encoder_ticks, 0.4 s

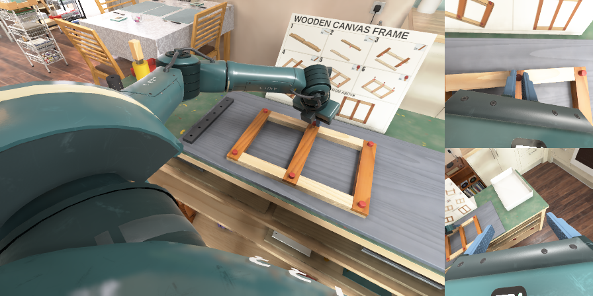R joints 23 102 27 125 -80 82 43, 375 -346 1287, 76 3 -65, -1 -100 -6, 110. L joints 74 45 -83 82 -125 61 49, 639 285 916, 54 5 -84, 9 -100 0, 13. Torso joints 407. Base. Head 51 46. Camera 80 62 1337, 44 54 -72, 77 -64 0
2307,3211,2356,3473,1137,2984,2537,110,2895,2566,1104,2980,631,2738,2608,13,407,0,0,2048,2623,2569

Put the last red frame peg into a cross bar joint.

2305,3213,2357,3472,1138,2982,2538,110,2889,2564,1102,2975,628,2732,2608,0,407,0,0,2048,2623,2569
